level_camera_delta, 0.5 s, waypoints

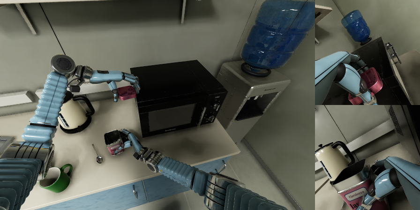R -216 640 353, -90 37 -21, -23 -1 97, 76, tips 16 43 128, 25 135 127, 7 136 127, -11 137 123, -27 133 106. L -141 386 455, 16 98 -6, -87 11 -47, 84, tips 15 -39 128, 24 -140 128, 6 -140 127, -12 -139 123, -27 -138 106. Camera 691, 0 71 71, 100 0 0

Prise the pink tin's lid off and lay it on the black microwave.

R500501500499500500485t500519500i499483500m500490500r500495500l500500500 L597488563496477511485t500483501i499516501m500510500r500505501l500500500
